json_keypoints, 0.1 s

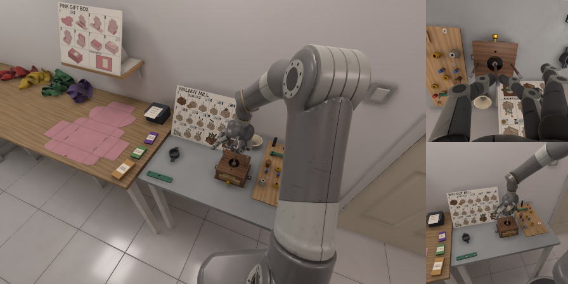R 608 14 191, 3 6 -100, 42 90 7, 5, tips 0 -15 176, 30 98 175, 0 13 178, -30 97 176. Base. Camera 19 152 900, 67 -4 -74, -6 -100 0
{"arm": {"points": [604.2, 6.3, 311.1, 602.9, 2.2, 190.5, 613.6, 24.9, 192.3], "thumb": [0.0, -15.1, 175.5], "index": [30.3, 98.2, 175.3], "middle": [0.0, 13.4, 178.0], "ring": [-30.3, 96.8, 175.7]}, "base": [0.0, 0.0, 0.000]}

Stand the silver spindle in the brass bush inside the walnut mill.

{"arm": {"points": [604.3, 5.8, 322.7, 601.6, -1.0, 201.9, 614.9, 27.3, 204.0], "thumb": [0.0, -19.6, 175.5], "index": [30.3, 97.6, 175.6], "middle": [0.0, 16.3, 178.0], "ring": [-30.3, 96.3, 176.0]}, "base": [-0.2, 0.0, 0.000]}
